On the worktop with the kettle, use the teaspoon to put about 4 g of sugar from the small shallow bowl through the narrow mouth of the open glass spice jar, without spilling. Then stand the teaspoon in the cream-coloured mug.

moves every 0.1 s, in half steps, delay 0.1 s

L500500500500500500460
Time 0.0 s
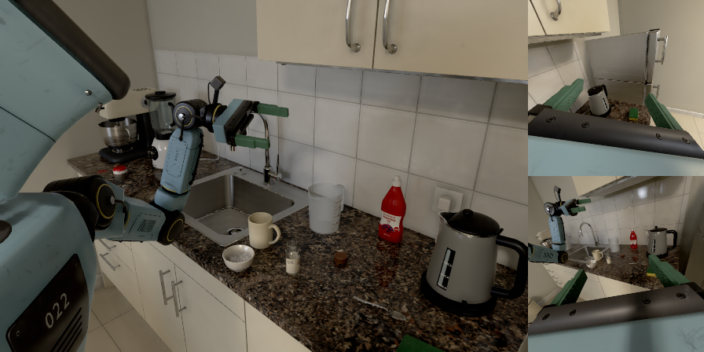C522 R507587323526506596596497474110e446640251 L506552444592507462462534414110e429618460

L504506499501500502460
L508514500501500504460
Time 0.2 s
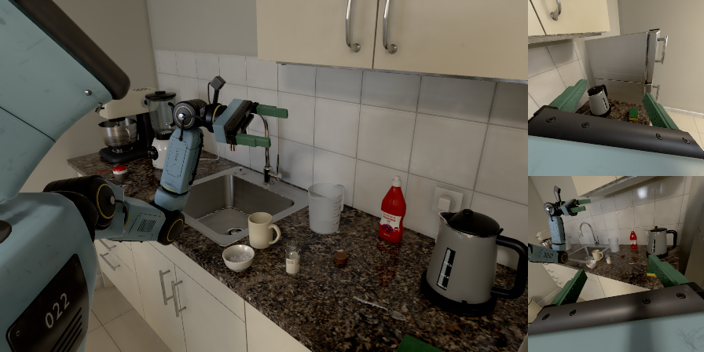C522 R507587323526506596596497474110e446640251 L506553443592507462462534414093e429618460

L518530499502502508460
L528548496501504512460
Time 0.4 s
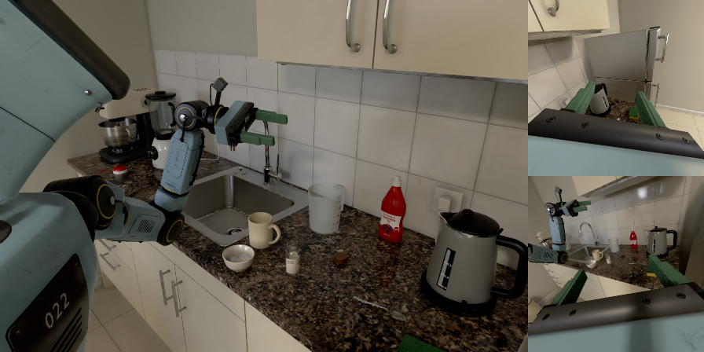C522 R507587323526506596596497474110e446640251 L508556443592510461460534415057e429618460

L538568495503504518473
L546584495505504524500
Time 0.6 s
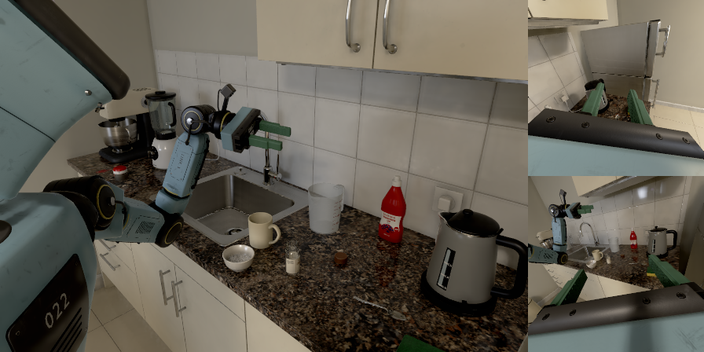C522 R507587323526506596596497474110e446640251 L510561443591514460458532415036e428619460

L553594495505504525500
L555598494506504527500
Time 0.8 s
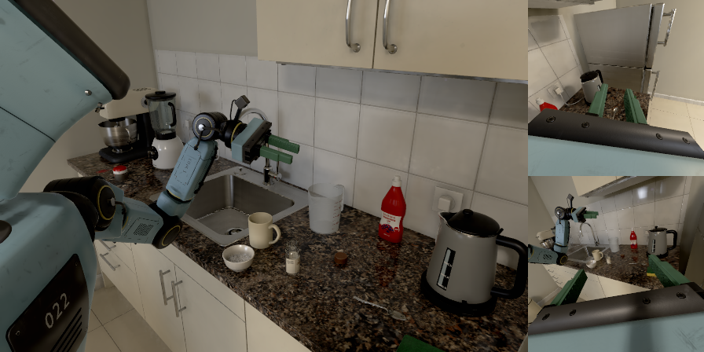C522 R507587323526506596596497474110e446640251 L517573442587526459452529417030e427619459

L555598494508504527500
L555598494508504527500
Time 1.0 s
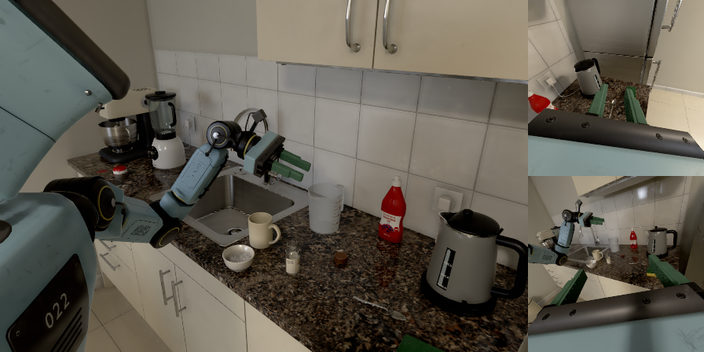C522 R507587323526507596596497474110e446640251 L523584441583536458448526419030e427618460

L555598494506504527500
L553598497506504527500e526488503
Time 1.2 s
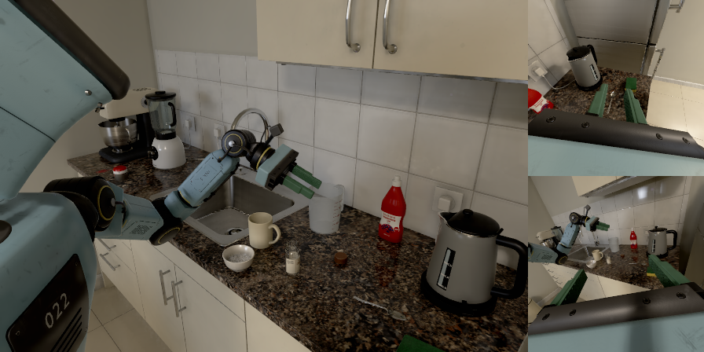C522 R507587323526506596596497474110e446640251 L528592441580543457445523420030e428617460

L553598497505502525500e535490498
L553596497505502525500e541490496
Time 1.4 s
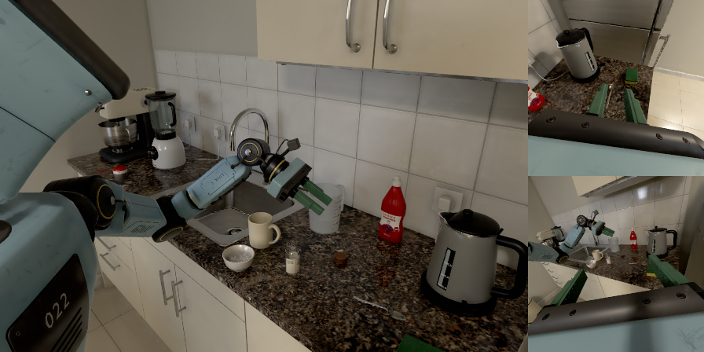C522 R507587323526507596596497474110e446640251 L535605440573553457441518422030e433615461

L551596497508502527500e548490492
L551596497508502527500e556492485
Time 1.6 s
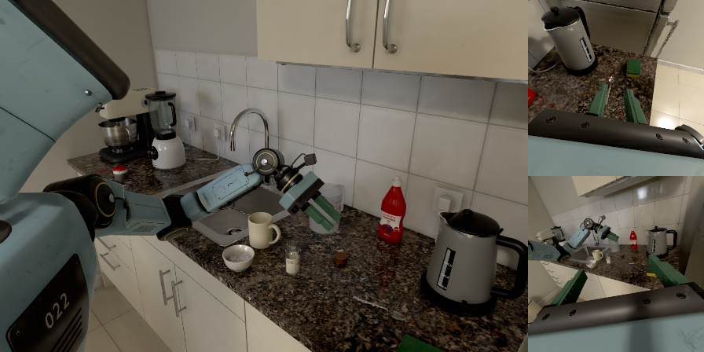C522 R507587323526507596596497474110e446640251 L540613439568559457439515423030e435615461

L553596497508502527500e563496475
L551596497508502527500e569498467
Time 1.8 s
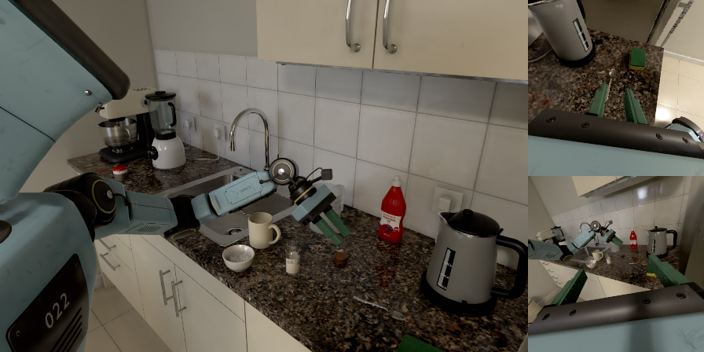C522 R507587323526507596596497474110e446640251 L547627439559569459436510424030e445614457

L549592496507502525500e570500463
L546590495507502523500
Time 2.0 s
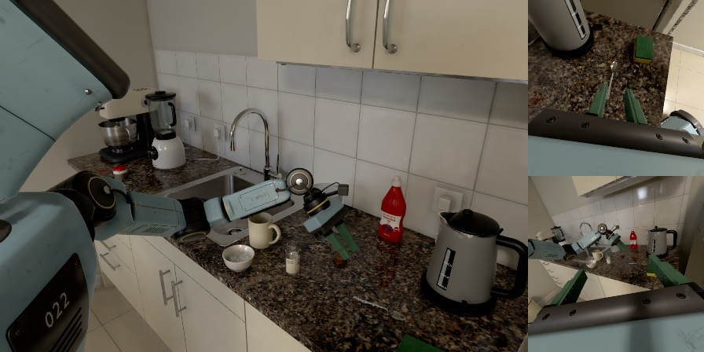C522 R507587323526507596596497474110e446640251 L553637438552576460434505425030e452614453

L542584494506502519500
L536576494504500513500
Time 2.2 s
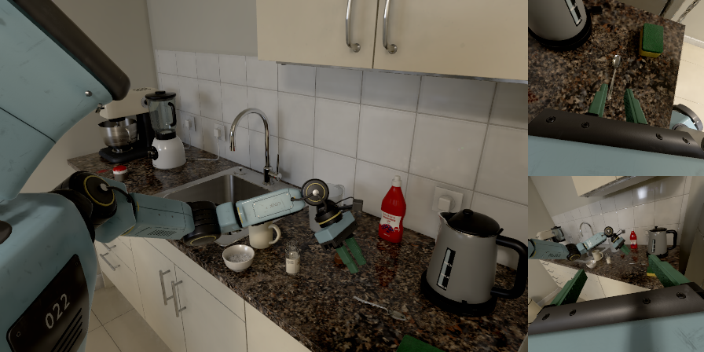C522 R507587323526507596596497474110e446640251 L557647437545580461433502426030e459613449

L525562493503500510500
L517548493
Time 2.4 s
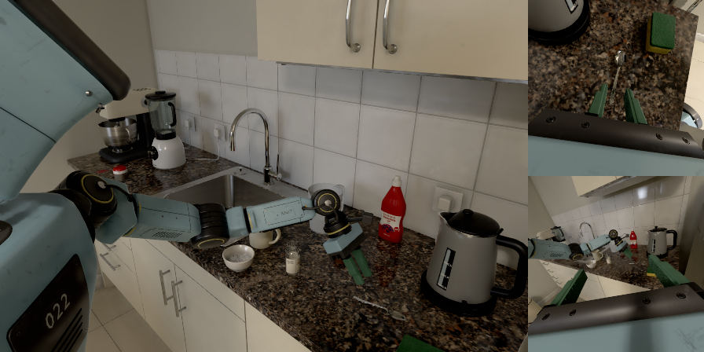C522 R507587323526507596596497474110e446640251 L560654436542582462433500426030e464613445

L511532495
L505520496
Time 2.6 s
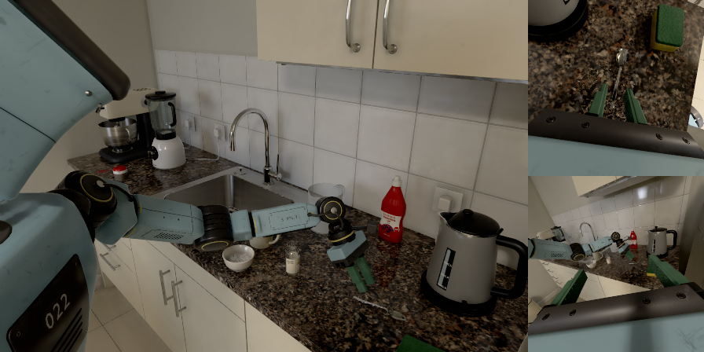C522 R507587323526507596596497474110e446640251 L561657436541583462433499426030e465613444

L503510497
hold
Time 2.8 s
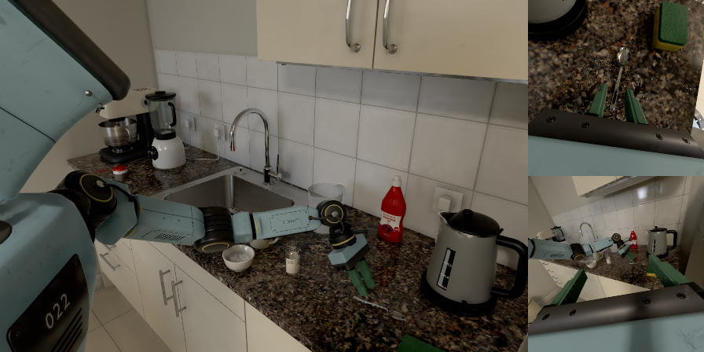C522 R507587323526507596596497474110e446640251 L562659435541583462433500426030e466613443

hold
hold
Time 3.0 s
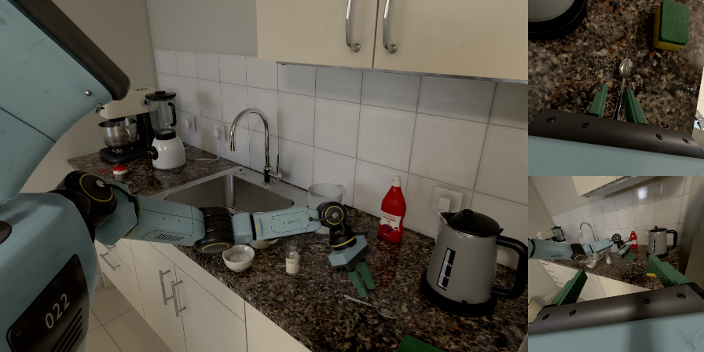C522 R507587323526506596596497474110e446640251 L562659435542583462433500426030e466614443

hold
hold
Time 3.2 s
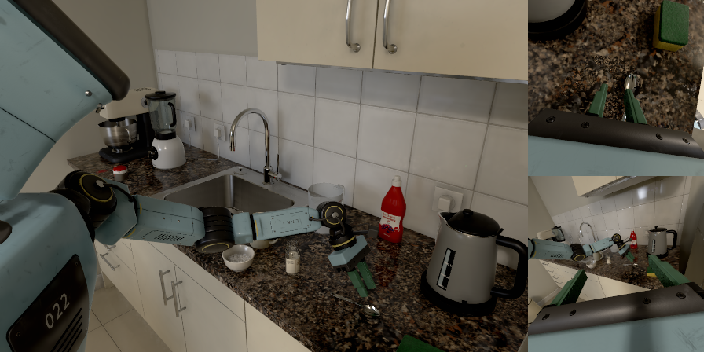C522 R507587323526506596596497474110e446640251 L562659435542583462433500426030e466614443

hold
L486502502
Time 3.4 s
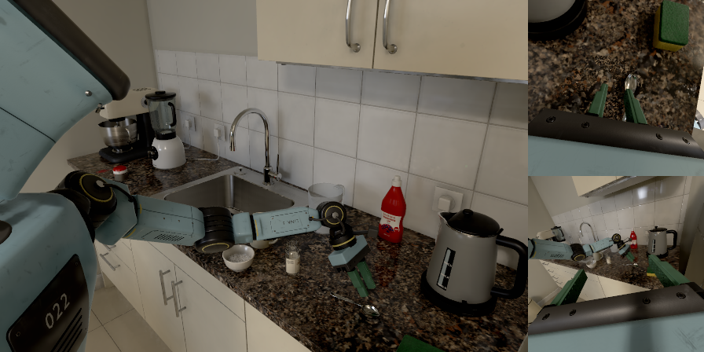C522 R507587323526506596596497474110e446640251 L562659435542583462433500426030e466614443

L471504502
L455508503
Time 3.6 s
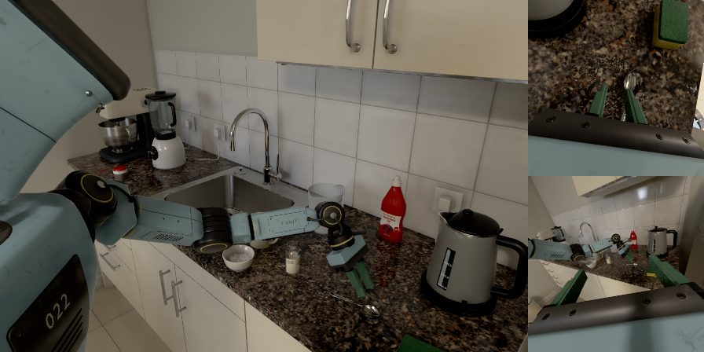C522 R507587323526506596596497474110e446640251 L560659436542583462433500426030e464614443

L447512503
L459520502498500501500e458520514
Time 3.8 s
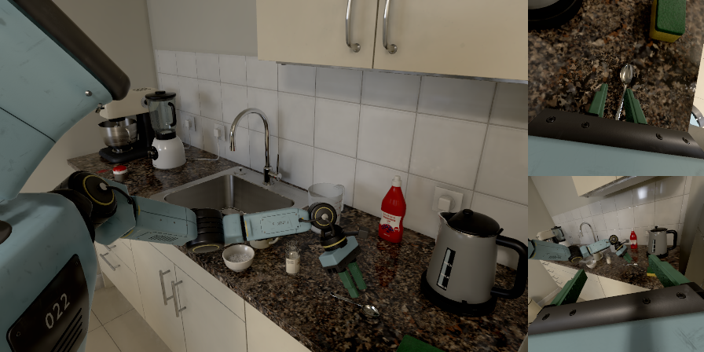C522 R507587323526506596596497474110e446640251 L553661436542583462433500426030e456617448

L477524500e477516500
L491524498
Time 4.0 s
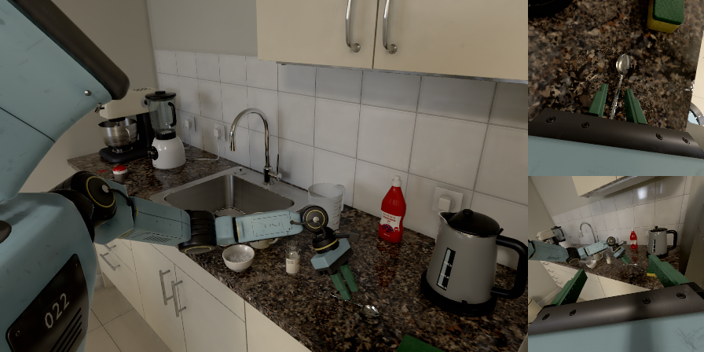C522 R507587323526506596596497474110e446640251 L550663436542582462433499426030e453619448

L498520499
L500514500
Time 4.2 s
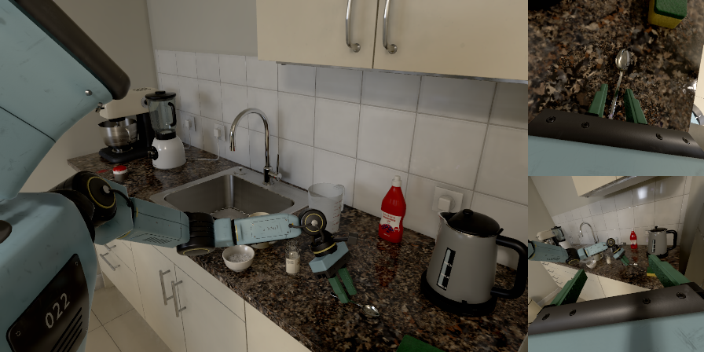C522 R507587323526506596596497474110e446640251 L550665436542582462433499426030e453620448

L500510500
hold
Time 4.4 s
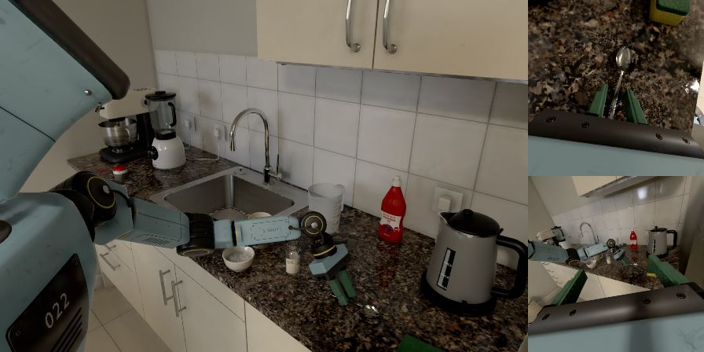C522 R507587323526506596596497474110e446640251 L550666436542582462433499426030e453620448

hold
hold
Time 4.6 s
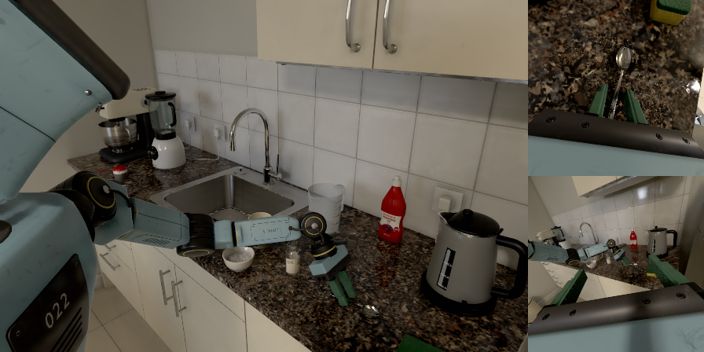C522 R507587323526506596596497474110e446640251 L550667436542582462433499426030e453620447

L502500499510500491487
L501498498518500484500
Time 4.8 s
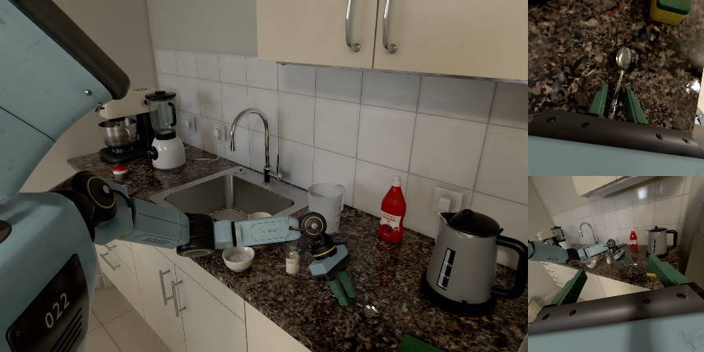C522 R507587323526506596596497474110e446640251 L550667436542582462433500426029e453620447

L503500497520498484500
L503502497516498485500
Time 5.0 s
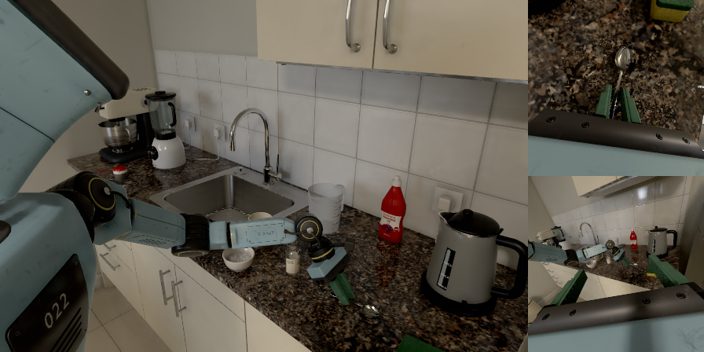C522 R507587323526506596596497474110e446640251 L550666436549582470434513426018e449622449

hold
L501504498
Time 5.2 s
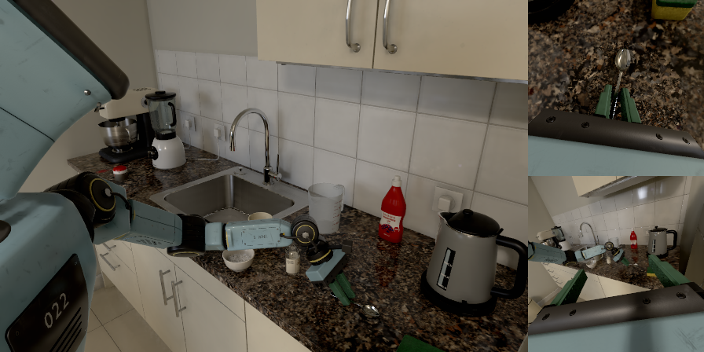C522 R507587323526506596596497474110e446640251 L550666436553581474435518426017e447622449

L503506497500500500500
hold
L503506497500500500483
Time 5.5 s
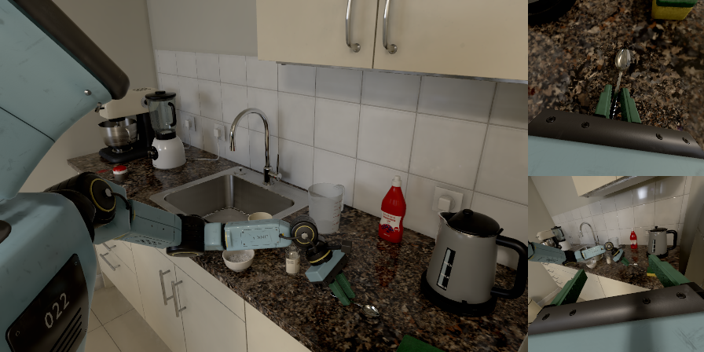C522 R507587323526506596596497474110e446640251 L550666436553581474435518426017e447622450

hold
hold
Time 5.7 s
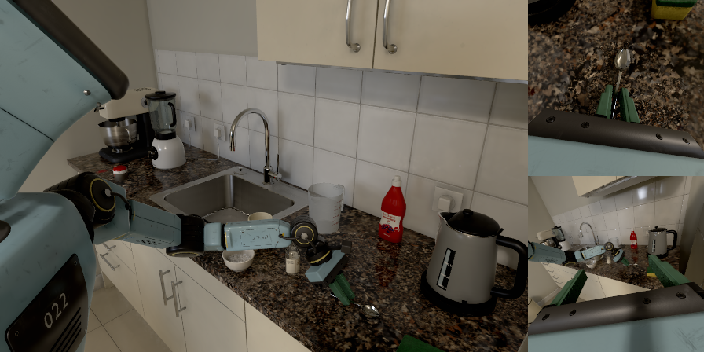C522 R507587323526506596596497474110e446640251 L550666435553581474435518426007e447622449

hold
hold
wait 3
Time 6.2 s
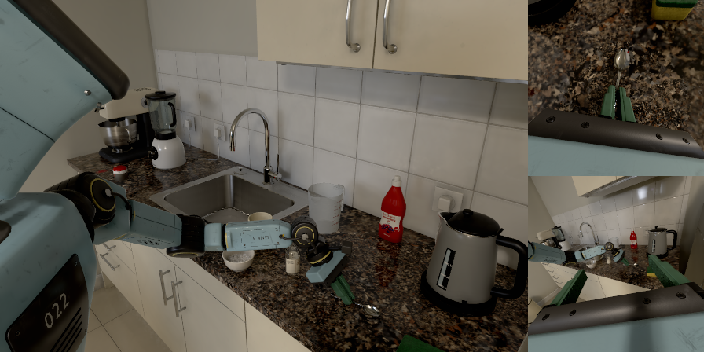C522 R507587323526506596596497474110e446640251 L550666435553581474435518426006e447622449

hold
L500502500
L500496500
L500486500
L500472500
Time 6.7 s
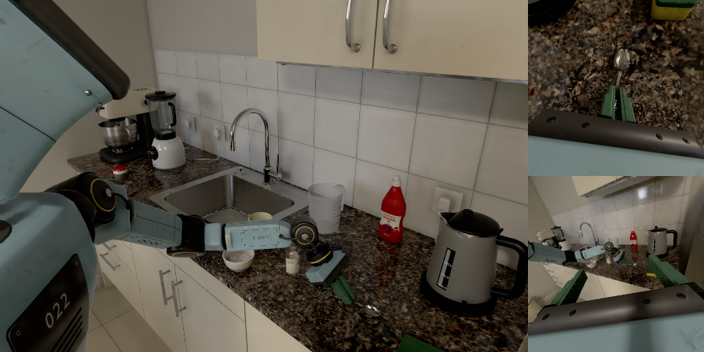C522 R507587323526507596596497474110e446640251 L550665435553581474435518426006e447622450

L500456500
L500444500
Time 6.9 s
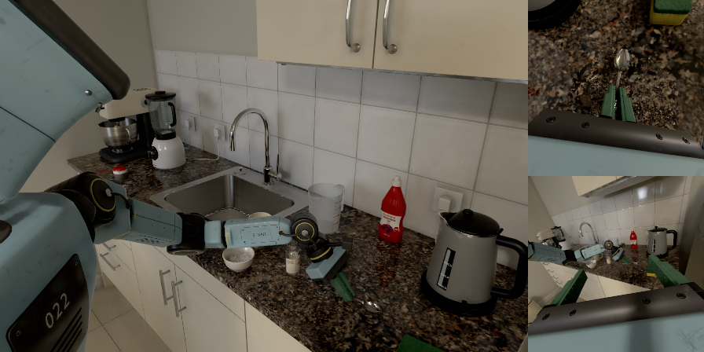C522 R507587323526506596596497474110e446640251 L550661435553581474435518426006e447621451

L501434502e507482510
L498428501e507482510
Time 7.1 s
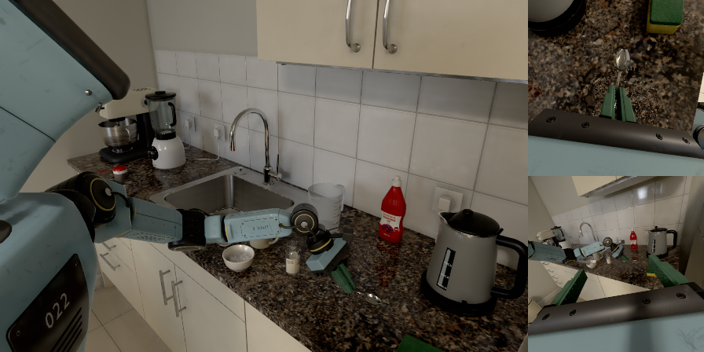C522 R507587323526506596596497474110e446640251 L550654435553581474435518426006e447619452

L488432508499502502500
L472442517496502507500
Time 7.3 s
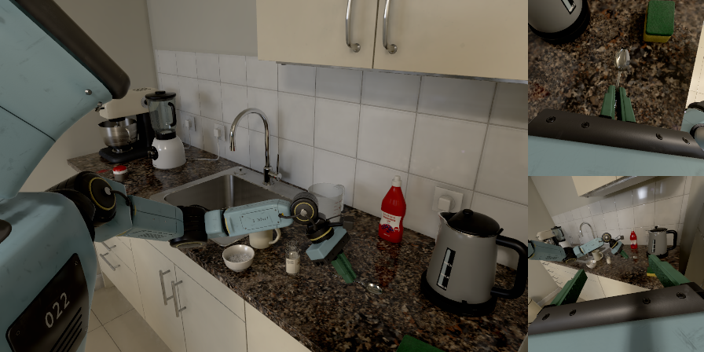C522 R507587323526506596596497474110e446640251 L550648436552581474435518426006e448618453

L450458529491502513500
L431472541491504517500
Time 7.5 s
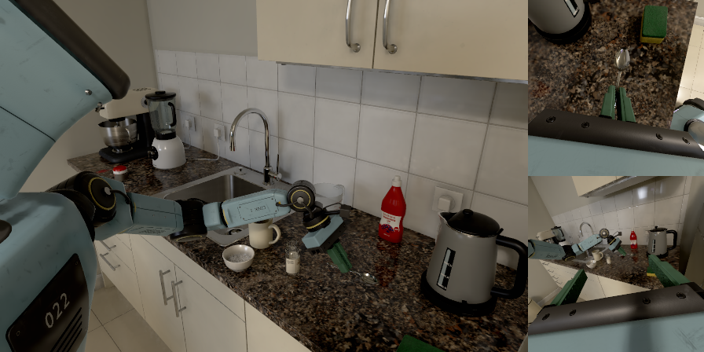C522 R507587323526506596596497474110e446640251 L544641439548583471434513426006e445613458

L417484552489506520500
L408488556488506522500e450470536
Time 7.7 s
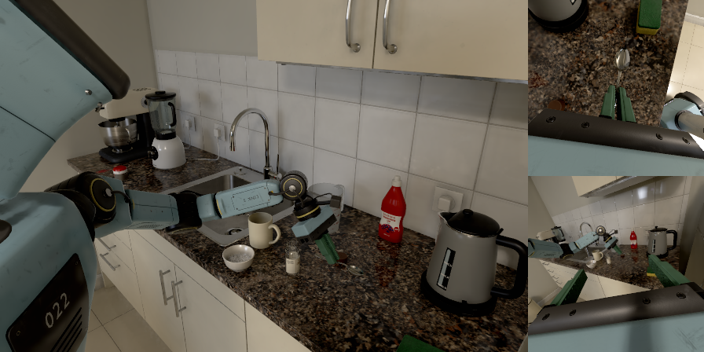C522 R507587323526506596596497474110e446640251 L535639445541585467431505428006e440609462

L405490559492506523500e449470532
L404492562499506523500e447464532
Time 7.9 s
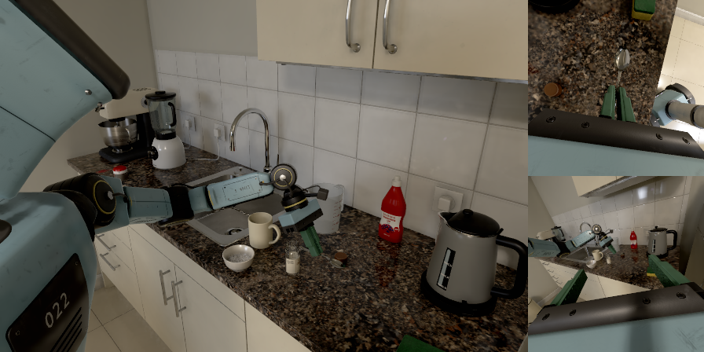C522 R507587323526506596596497474110e446640251 L528638450535586464430499429006e437608464

L404492562507506523500e445458531
L404492564514506521500e443462525
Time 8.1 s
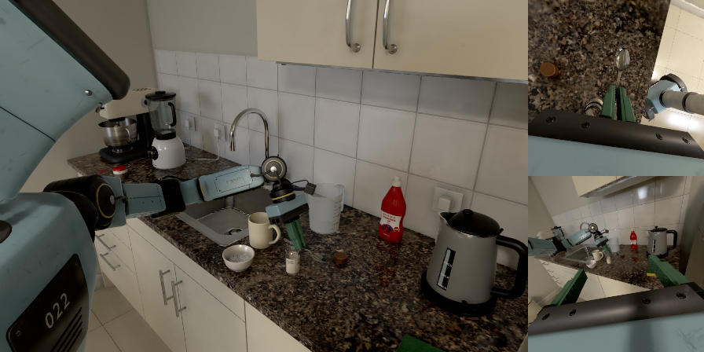C522 R507587323526506596596497474110e446640251 L517637457527589464429493430006e431604467

L403494566518508520500e444474516
L403498566520508519500
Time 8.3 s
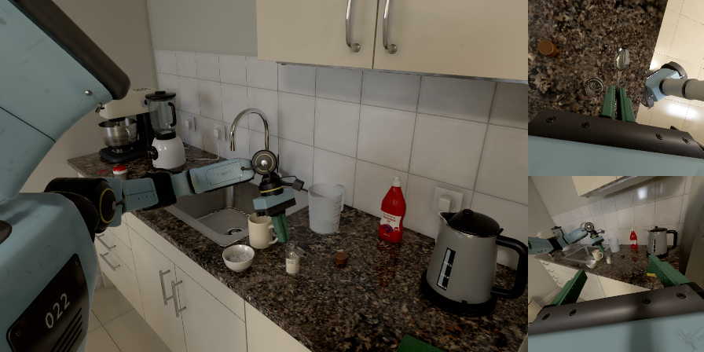C522 R507587323526506596596497474110e446640251 L504636465518594470427492432006e422599471

L403502568523506522500
L401510569526506526500e452484506
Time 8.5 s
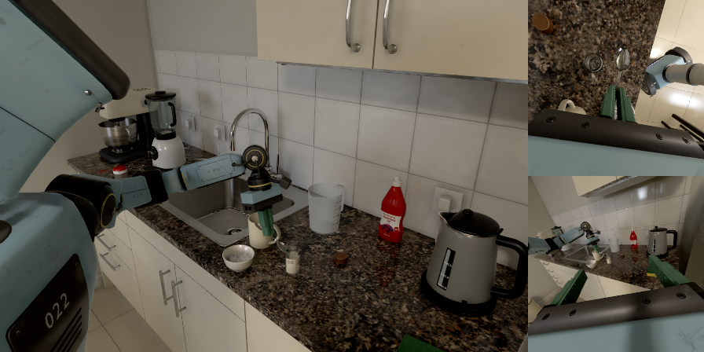C522 R507587323526506596596497474110e446640251 L493636473511597478426493433006e417598471

L402516571531508526500e450476507
L402518571533508528500e450470507
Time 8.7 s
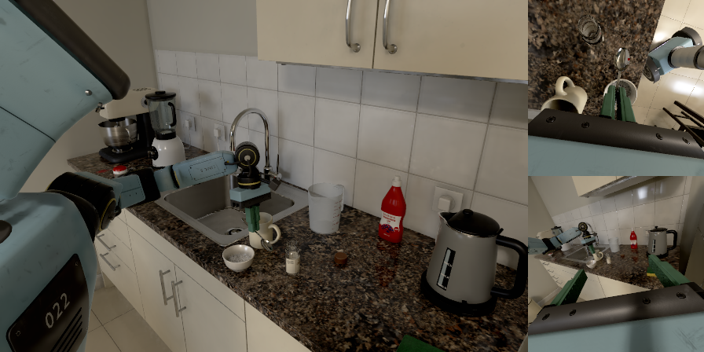C522 R507587323526506596596497474110e446640251 L485637479503599485426493434006e414597472

L411518566531506526500e453474503
L423516558528504523500e462488499
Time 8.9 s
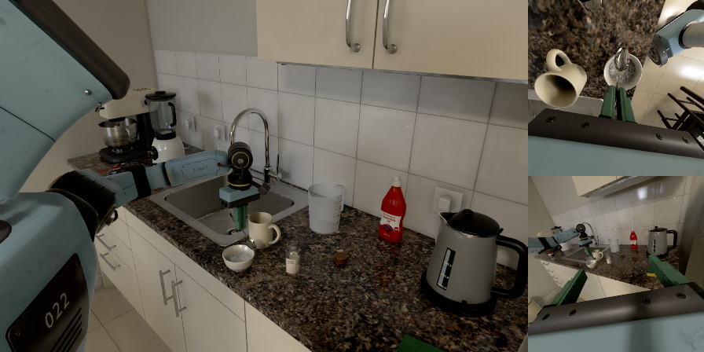C522 R507587323526506596596497474110e446640251 L475639486493600498424493435006e408594472

L444512542522504517500
L464508527514502511500
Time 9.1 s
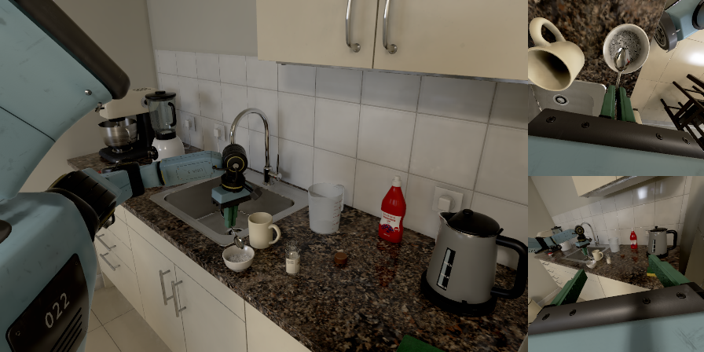C522 R507587323526506596596497474110e446640251 L466641493485598509424494436006e403593472

L483504513
hold
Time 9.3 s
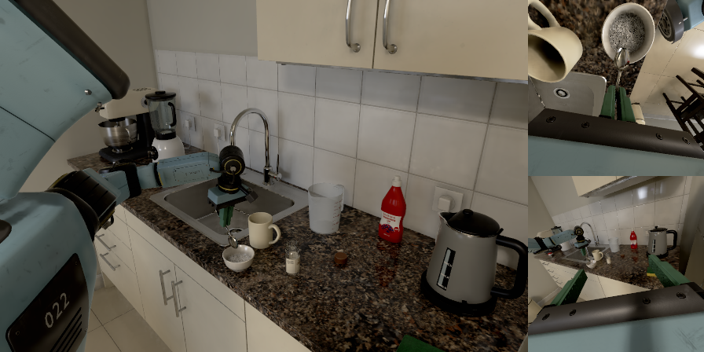C522 R507587323526506596596497474110e446640251 L464641494483598511424494435006e402593472

hold
L500500500
hold
L501506498502502501500
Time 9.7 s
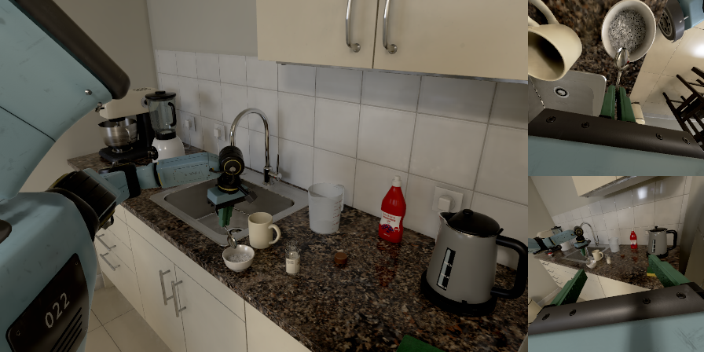C522 R507587323526506596596497474110e446640251 L464641494483598511424494435006e402593472

L502514493507502502500
L503524491509502503500
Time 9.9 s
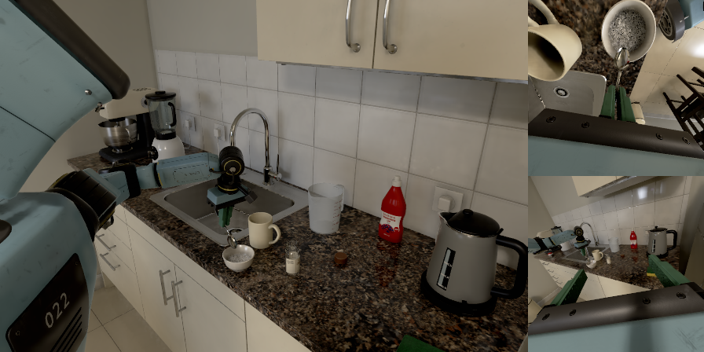C522 R507587323526506596596497474110e446640251 L464642494482598513423494436006e402593472

L505530490509502503500
L506528492505502503500
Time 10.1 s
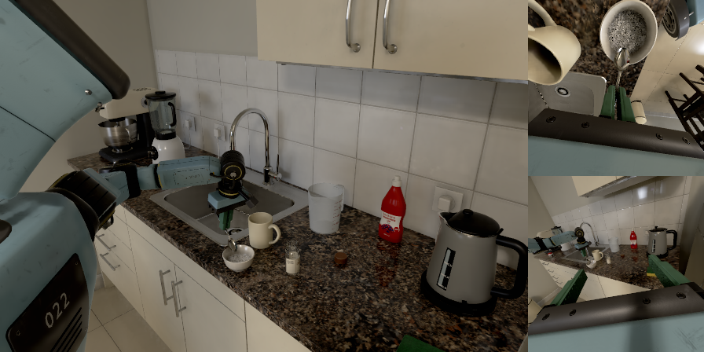C522 R507587323526506596596497474110e446640251 L465645493481597516423495436006e403593472

L504526493500502500500
L503524495494500493500
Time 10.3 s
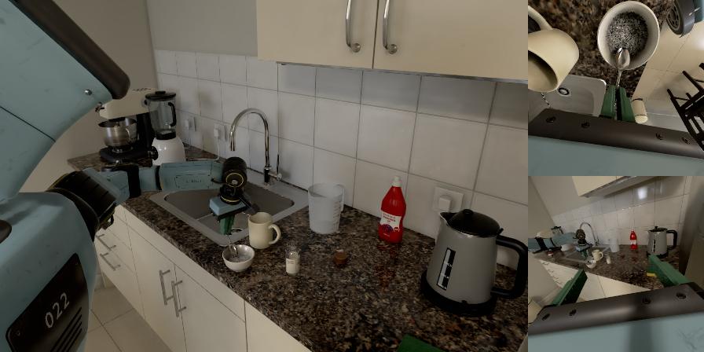C522 R507587323526507596596497474110e446640251 L465647492480596518423496437006e403593472

L501522496486500489500
L503520495481500487500
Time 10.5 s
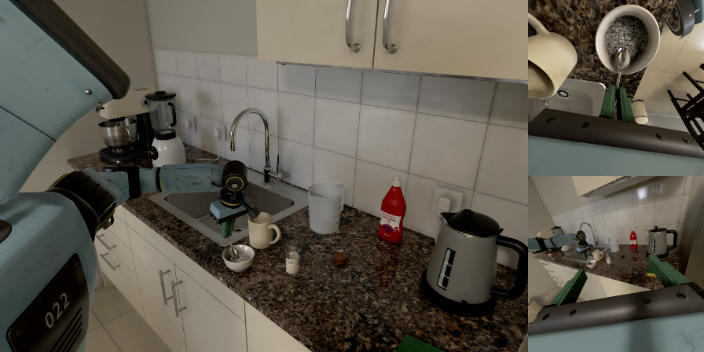C522 R507587323526506596596497474110e446640251 L466650491483597515422496437006e402595471

L507516494481500485500
L508514491481500485500
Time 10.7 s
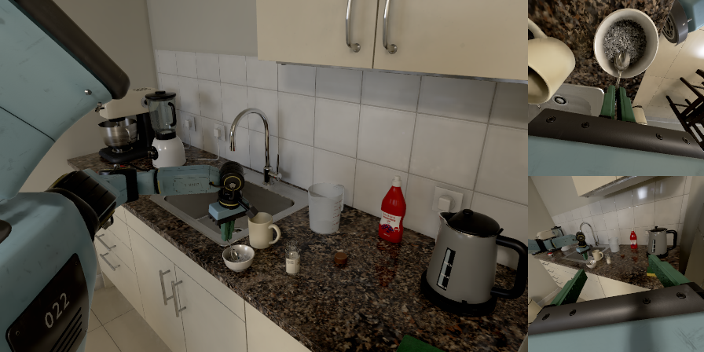C522 R507587323526506596596497474110e446640251 L466652491487599510422496437006e401596471

L508514491481500485500
L506512492483500486500
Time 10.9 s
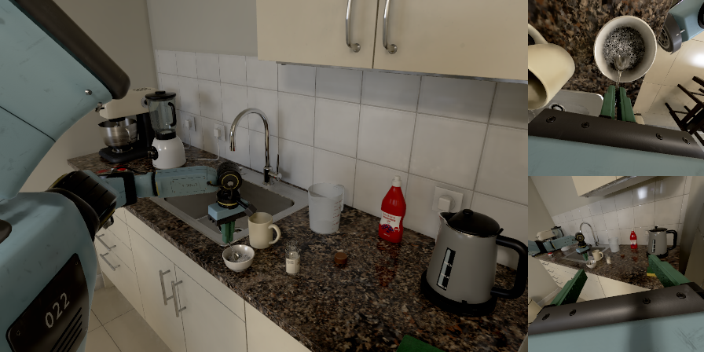C522 R507587323526507596596497474110e446640251 L467654490492600502422496438006e399598470

L508508491483500486500
L506506492481500485500
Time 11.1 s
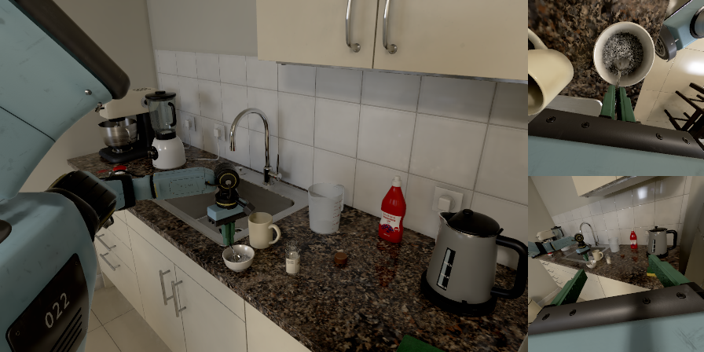C522 R507587323526507596596497474110e446640251 L468655489499600494422496438006e398601468

L503502495478500483500
L501502498478500482500
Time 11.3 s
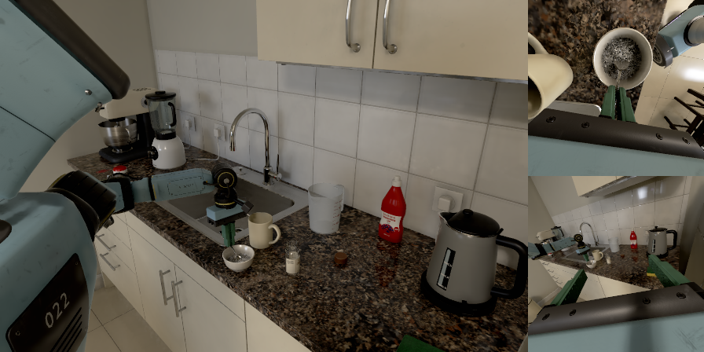C522 R507587323526506596596497474110e446640251 L468656488503599489422496438006e397602468

L500500500478500482500
L499500502476500482500
